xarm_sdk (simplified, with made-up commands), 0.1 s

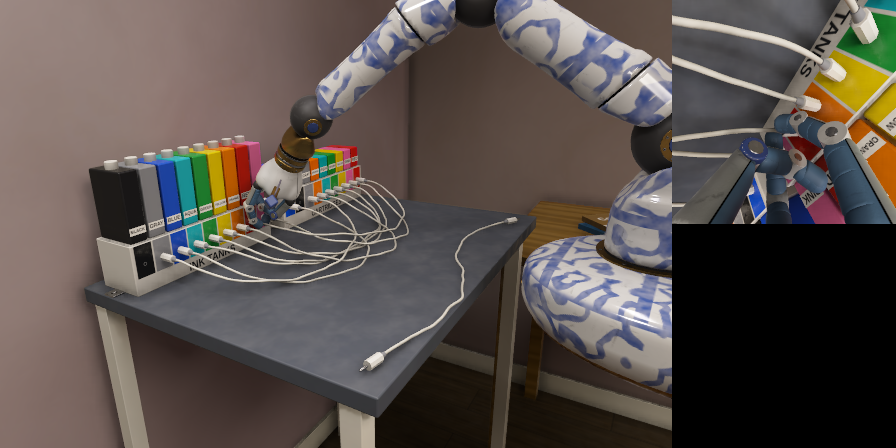R 724 137 58, 56 3 -83, 83 4 56, 17, tips 0 28 101, 8 -6 142, -9 -7 142. Base. Camera 37 803 352, 57 -76 -31, -81 -59 -4
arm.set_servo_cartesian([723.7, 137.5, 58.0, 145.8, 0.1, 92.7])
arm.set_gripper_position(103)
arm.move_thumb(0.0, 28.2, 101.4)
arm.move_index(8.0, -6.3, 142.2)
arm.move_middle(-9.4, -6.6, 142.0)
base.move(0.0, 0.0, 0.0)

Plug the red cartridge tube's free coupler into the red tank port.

arm.set_servo_cartesian([739.0, 137.5, 58.9, 145.1, 0.0, 92.8])
arm.set_gripper_position(38)
arm.move_thumb(0.0, 28.5, 102.2)
arm.move_index(-6.0, 0.7, 139.2)
arm.move_middle(2.6, 1.4, 141.0)
base.move(0.2, 0.0, 0.0)
